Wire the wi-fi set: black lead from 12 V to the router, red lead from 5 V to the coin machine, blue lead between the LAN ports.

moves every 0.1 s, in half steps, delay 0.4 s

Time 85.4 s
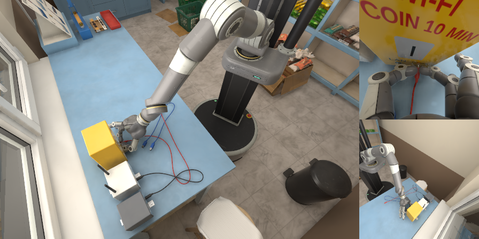C557 R430692343433569474447479582003t500484659i530594676m500510660r470594676e531563380

R489500493
R488500491
R486500491
Rt500515490m500480488
Rt500514491m500479487
R486500491
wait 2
R484500490
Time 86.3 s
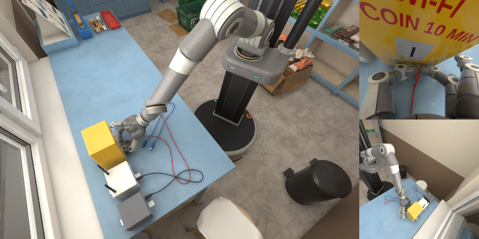C557 R430692343433570474447479582004t500483659i530594676m500510660r470594676e531564380

R482500488
R480500487
R478500487
hold
R478498487
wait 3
R491500494
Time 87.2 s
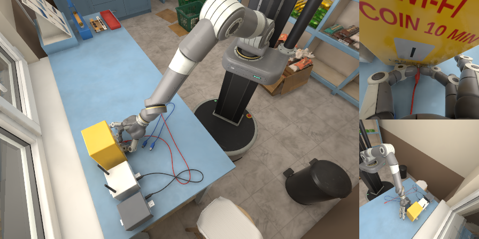C557 R430692343433570474446479582004t500484658i530594676m500511660r470594676e530564380

R501500502500500500500t500511494m500483490
R503502503t500504498m500494497
Rt500499500m500501500
Rt500498499m500502499
Rt500496500m500504500
Rt500495500m500505500
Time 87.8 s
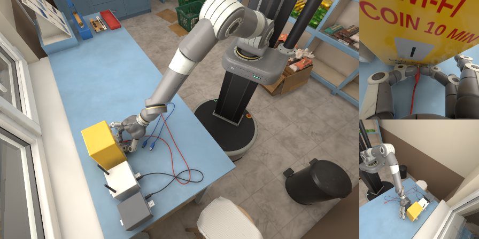C557 R430692343433570474446479582004t500484658i530594676m500510660r470594676e531563380

hold
Rt500499500i500513494m500504500r500513494
Ri500517491r500517491
Ri500517490r500517490
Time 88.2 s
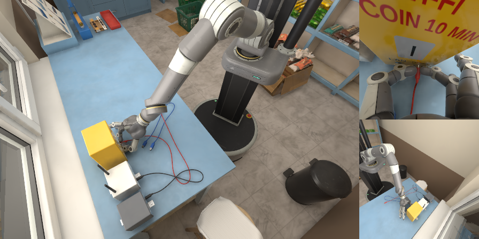C557 R430692343433570474446479582008t500481658i530594676m500513660r470594676e531563380

R502500500i500516489r500516489
R507504504i500514490r500514489
R510508509i500511492r500511491
R514508509500502498500i500506495
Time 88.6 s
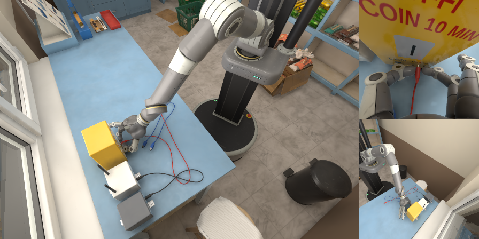C557 R430692344433570474446479582015t500479658i530609669m500517660r470609669e531563380

R514508509r500504497e513502487
R513510507502502500500r500502499e511504486
R511510507i500502498e506504491
R505504505
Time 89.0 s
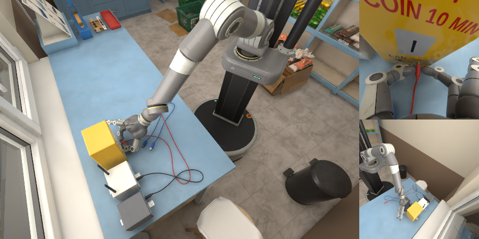C557 R432693345433570474447479582015t500479658i530623658m500518660r470622659e531563380

hold
Ri500503497
Rt500504500i500502498m500496500
R500500500t500505500m500495500
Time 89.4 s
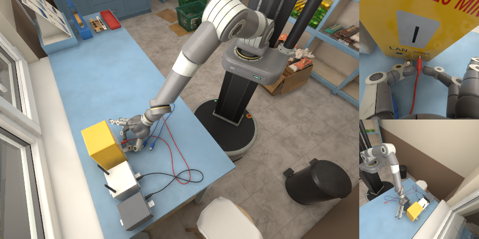C557 R434695347433570476448479583015t500479658i530622659m500518660r470625657e533564378

Rt500505500m500495500
Rt500504500m500495500
Rt500499499m500499499
Rt500503498i500501499m500493496r500498502
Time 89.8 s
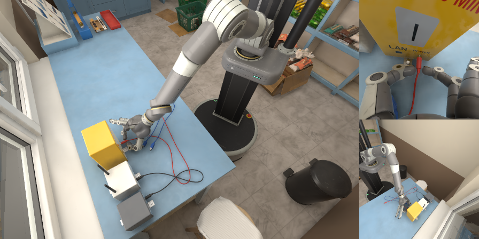C557 R434695346433570476448479583010t500482658i530622660m500515660r470625657e533564378

R500500500t500506495i500497502m500488492r500494505
Rt500509494i500493505m500485491r500491508
Rt500510495i500492506m500485492r500492507
R499496498i500495504r500492506
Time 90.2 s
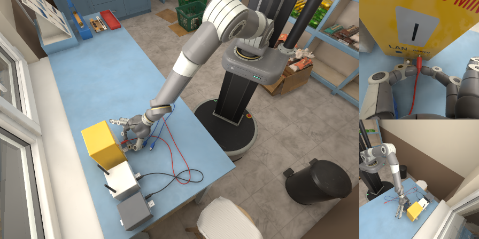C557 R434695347433570476448479583006t500483658i530621660m500513660r470624657e533564378

R497492497i500498501r500492506
R493494494t500510495m500484492r500494504
R490498491t500512494m500482490r500498501
R486498491500500500500i500502498m500481489
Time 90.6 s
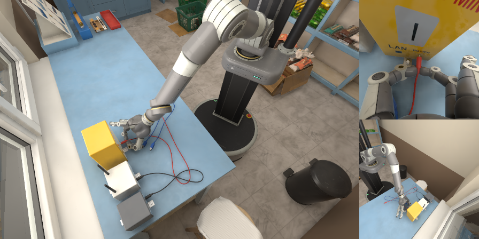C557 R434695347433570476448479583001t500485657i530609670m500509658r470615665e533564378

R482496488r500502499
R481496485
R482498488
R484494488
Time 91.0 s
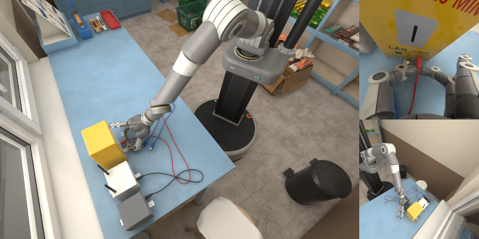C557 R434695346433571476448479583000t500486656i530603673m500510658r470604673e533564378

hold
hold
R488494491
R493494494
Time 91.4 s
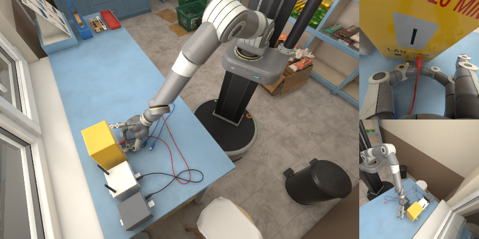C557 R433695346433571476448479583000t500486656i530602674m500509657r470607671e532564378

R499496498
R502496500
R502496500
hold
Rt500513493
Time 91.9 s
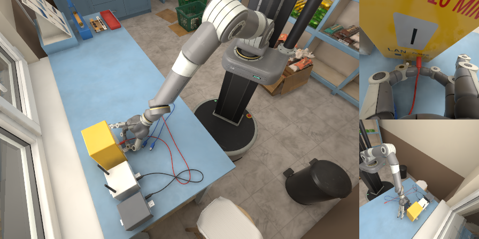C557 R433695346433570476448479583000t500486657i530602674m500509658r470607671e533564378

hold
Rt500512493i500506497
Rt500508495m500487492r500505496
Rt500500498i500511492m500499498r500509493
Rt500494501i500515489m500508501r500517486
Rt500494501m500509502r500518486
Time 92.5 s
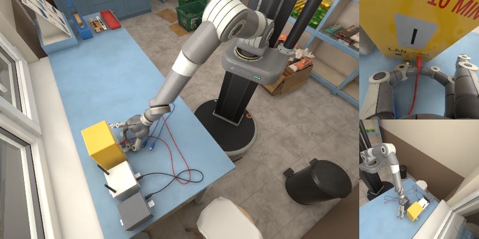C557 R434694346433570476448479583000t500486657i530603674m500509659r470607671e533563378

Rt500494501i500512490m500509502
Rm500504501
Rt500499500m500501500
Rr500501499
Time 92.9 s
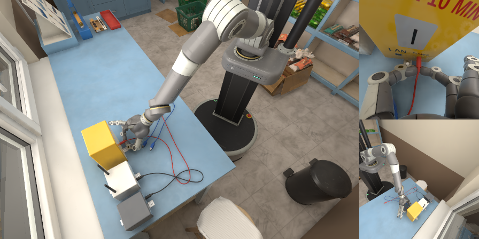C557 R433694346433570476448479583009t500482658i530618663m500515659r470616664e533563378

Ri500501499
hold
Rr500502498
hold
R504498501t500497500m500503500
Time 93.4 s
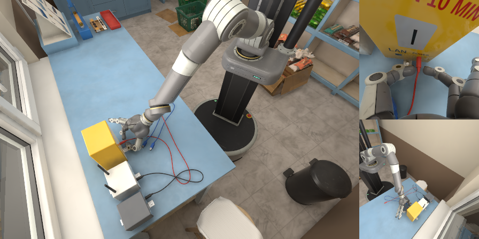C557 R434694346433570476448479583016t500480658i530624657m500519660r470623659e533563378

R519486508
R537474519500504500500t500497500
R554466535500520500500
R562464551500536498500
R554474551500544498500
R536486547500546500500
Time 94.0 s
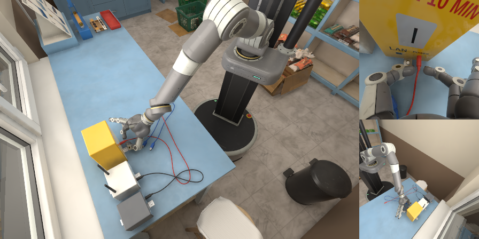C557 R436692348433570476448479583020t500478658i530624657m500521660r470623659e536559379

R527494543500546500500
R525496541500546500500
R525494541500546500500
R527494543500550500500e617626428
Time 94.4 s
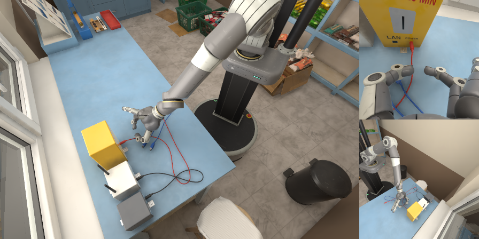C557 R448686358430571493471480594022t500476658i530624657m500522660r470623659e557558368

R530496548502556500500e601634443
R533498553502560500500e573632459
R533504555500562500500e539616474
R533510555500560500500e514594485
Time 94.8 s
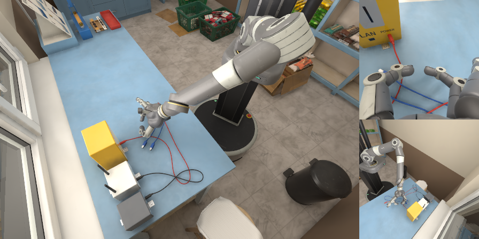C557 R454685368433572516504482598022t500476658i530624657m500522660r470623659e580576352

R532514557502560500500e490574491
R532516557500560500500e477562495
R532516557500560500500e462556497
R529514552500554498500e459544499
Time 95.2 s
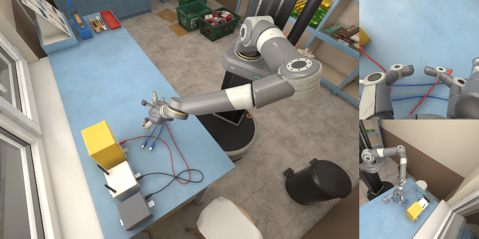C557 R462685380446573542546483587022t500476658i530624657m500522660r470623659e590599346

R524512540500544498500
R518510531500534500500
R512506521500524500500
R507504512500512500500
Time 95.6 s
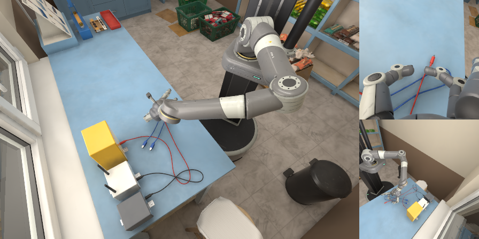C557 R469689393469573561579484559022t500476658i530624657m500522660r470623659e584610346

R503502505500504498500
hold
hold
R498508510500502500500
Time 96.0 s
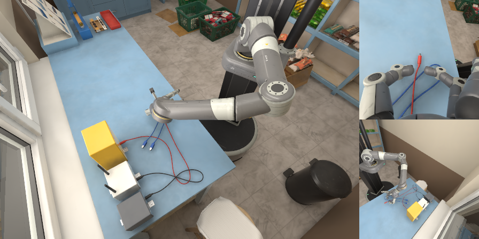C557 R473690399483573566590484540022t500476658i530624657m500522660r470623659e580613346

R496516518
R492524525500502500500
R492526527500504500500
R492524525
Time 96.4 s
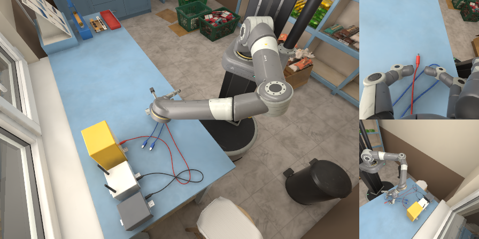C557 R473691399484573566590484539022t500476658i530624657m500522660r470623659e578613346

R494520519
R495512511
R497506505
hold
